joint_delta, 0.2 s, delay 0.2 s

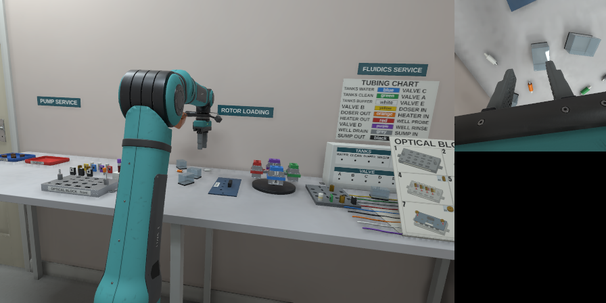R joints 14 10 80 0 90 -79, 740 -166 152, 0 0 -100, -91 41 0, 46. Base. Camera -320 -126 312, 97 -15 -17, -14 -99 5

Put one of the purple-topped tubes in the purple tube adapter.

R383509492505499652500 B500500500
